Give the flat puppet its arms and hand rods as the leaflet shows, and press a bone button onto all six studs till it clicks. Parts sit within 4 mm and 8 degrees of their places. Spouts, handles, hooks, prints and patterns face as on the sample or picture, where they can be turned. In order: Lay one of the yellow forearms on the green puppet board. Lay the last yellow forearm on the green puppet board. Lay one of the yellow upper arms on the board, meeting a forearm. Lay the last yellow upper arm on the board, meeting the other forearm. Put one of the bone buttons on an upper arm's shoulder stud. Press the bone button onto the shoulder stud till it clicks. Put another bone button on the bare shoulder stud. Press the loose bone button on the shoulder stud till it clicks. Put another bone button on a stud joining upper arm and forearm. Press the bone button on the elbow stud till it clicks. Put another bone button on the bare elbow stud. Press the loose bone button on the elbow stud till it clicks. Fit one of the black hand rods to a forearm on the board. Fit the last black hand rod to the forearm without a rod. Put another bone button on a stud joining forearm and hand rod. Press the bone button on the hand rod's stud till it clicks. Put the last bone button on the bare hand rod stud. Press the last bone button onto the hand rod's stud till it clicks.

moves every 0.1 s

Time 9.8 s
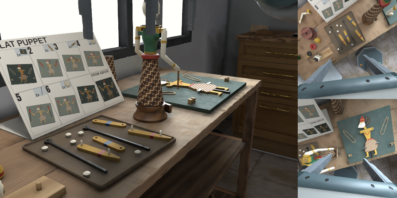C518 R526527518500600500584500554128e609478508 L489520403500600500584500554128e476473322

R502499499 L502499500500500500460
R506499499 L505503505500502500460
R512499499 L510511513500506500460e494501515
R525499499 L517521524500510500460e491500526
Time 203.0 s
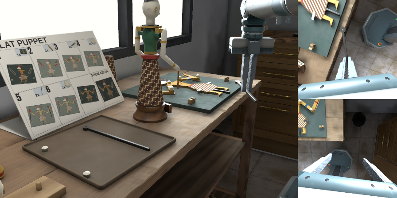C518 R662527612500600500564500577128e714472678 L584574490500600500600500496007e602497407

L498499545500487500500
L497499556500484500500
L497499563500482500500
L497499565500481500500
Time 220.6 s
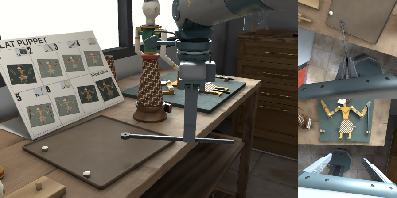C518 R601527535500600500564500577128e653472601 L525574397501600500513500599007e556489320

B500481500
B501471500
B501462500
B501454501
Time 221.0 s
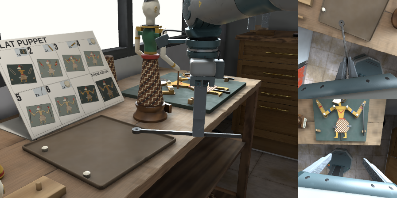C518 R609527544500600500564500576128e661472610 L532574406501600500513500599007e563489329

B502447501
B502442500
B502438500
B501435501
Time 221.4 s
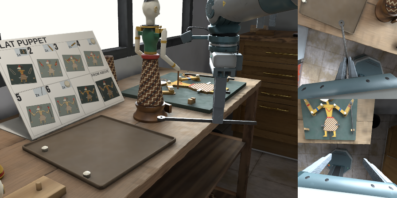C518 R624527564500600500564500577128e676472630 L548574426501600500513500599007e579489349

B502433501
B502432500
B502434500
B501437500
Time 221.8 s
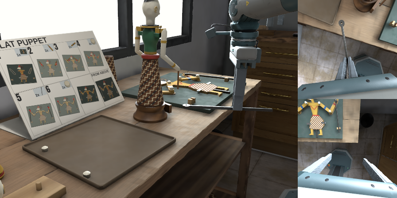C518 R643527587500600500564500577128e694472653 L566574449500600500513500599007e598489372

B501441500
B502447501
B502454501
B501461500
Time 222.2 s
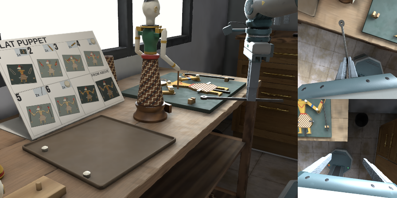C518 R657527606500600500564500577128e708472672 L581574467500600500513500599007e613489390

B500470500
B500480500
B500489500
hold
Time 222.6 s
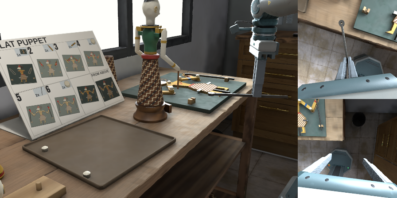C518 R664527613500600500564500577128e715472679 L588574475500600500513500599007e619489398

hold
hold
hold
hold
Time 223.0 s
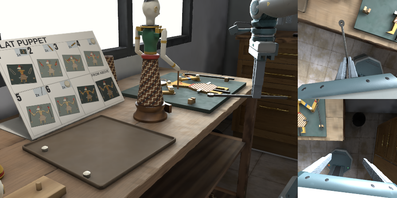C518 R663527612500600500564500577128e715472679 L587575474501600500513500599007e619489398

L491498510500503500500
L477499519500506500500
L462500531500510500500
L453500538500513500500
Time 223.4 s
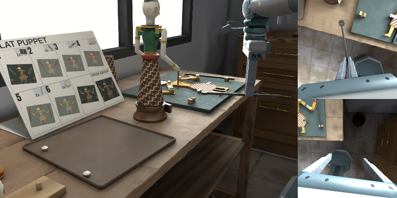C518 R664527613500600500564500577128e715472679 L583574478501600500517500599007e612493402

L448499543500515501500
L446499545500516501500
L446500546500516501500
L445500546500515501500
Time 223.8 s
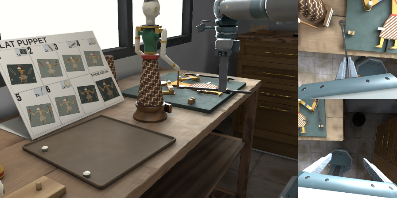C518 R663527613500600500564500577128e715472679 L562575494502600500536500593007e595503416

L445501545500515501500e459523553
L445502545500515502500e463520554
L446503544500516502500e466518556
L448505542500515502500e470515555
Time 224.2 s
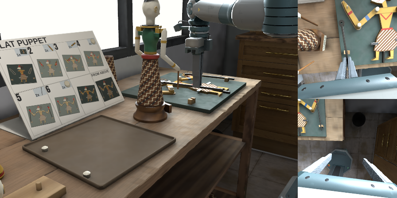C518 R663527613500600500564500577128e715472679 L544576509502600500552499585007e582510434

L457508534500513502500
L469510525500510501500
L482509514
L492508506
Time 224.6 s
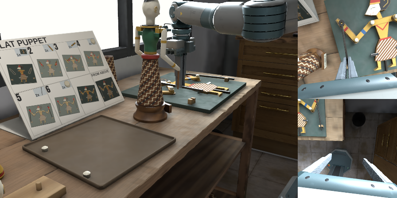C518 R663527613500600500564500577128e715472679 L532579519501600500562499578007e576514447

L498506502
L501505500
L501503500500500501500
hold
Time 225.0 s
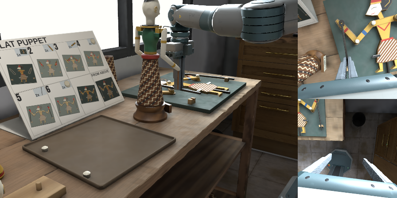C518 R663527613500600500564500577128e715472679 L530581519501600500563500578007e576515448

hold
L501499500
hold
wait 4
L501503500
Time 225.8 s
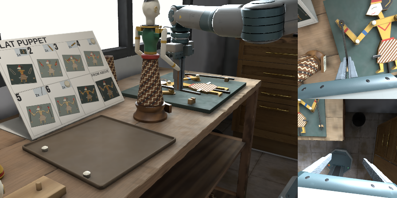C518 R663527613500600500564500577128e715472679 L530582519500600500563500578007e576515447

L501507499
L501509499
L501508499
L502508499
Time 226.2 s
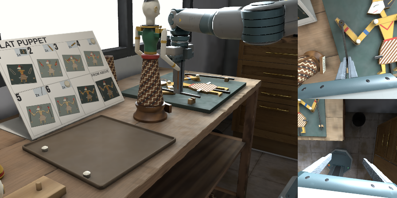C518 R663527613500600500564500577128e715472679 L530585519500600500563500578007e576516447

L502508500
L502508500
L501507500
L501506500
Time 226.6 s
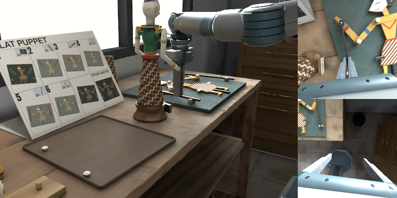C518 R663527613500600500564500577128e715472679 L530588519500600500563500578007e576517447

L501504500
L501502500
hold
hold
L501501500500500500521
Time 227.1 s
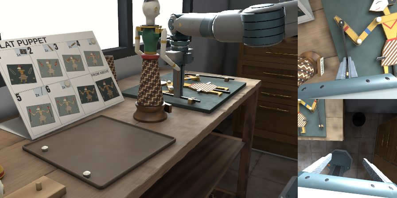C518 R663527613500600500564500577128e715472679 L530589519500600500563500578007e576517448

hold
hold
hold
L502493500
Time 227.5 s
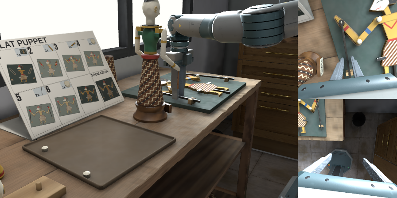C518 R663527613500600500564500577128e715472679 L530589519501600500563500578028e576517448

L502485500
L506474496500499500500
L515463490500496500500
L527461481500493500500
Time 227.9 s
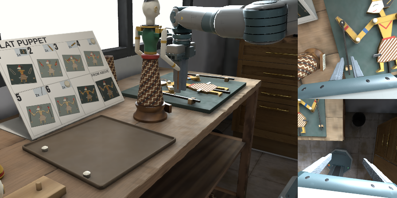C518 R663527613500600500564500577128e715472679 L532583518500600500562500579028e577515446

L541468470500490500500
L551481463500488500500
L557490459500487500500
L559496458500487499500
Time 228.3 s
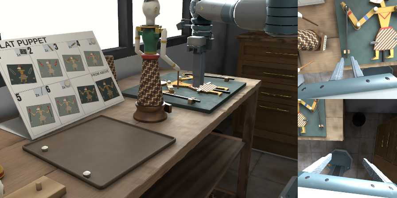C518 R663527613500600500564500577128e715472679 L549574505499600500550501587028e584509430

L560498458500487499500
L556499460500488499500
L551499464500490499500
L539499473500493499500
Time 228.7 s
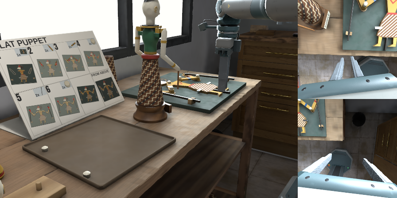C518 R663527613500600500564500577128e715472679 L565574494499600500539500592028e597502415

L524500484
hold
hold
hold
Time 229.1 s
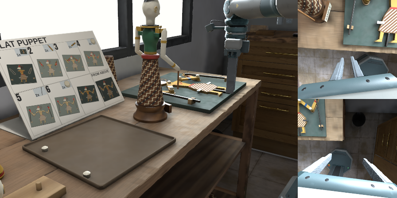C518 R663527613500600500564500577128e715472679 L571575490500600500536500593028e601499411

hold
B500501500
B500505500
B500514500
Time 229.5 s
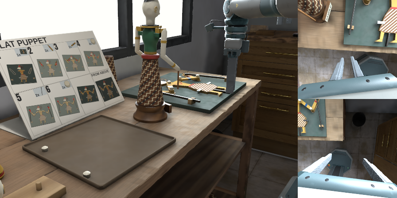C518 R663527612500600500564500577128e714472679 L570574489500600500536500593028e601499410

B499524500
B499533499
B499541499
B499549500
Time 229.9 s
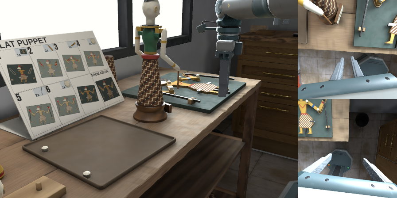C518 R653527600500600500564500577128e706472668 L560574477500600500536500593028e592499399

B498555500
B498560500
B498563499
B498566499
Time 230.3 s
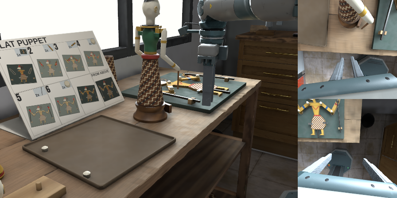C518 R636527578500600500564500577128e690472648 L543575456500600500536500593028e576499379

B498567500
B498567500
B498564499
B499561499
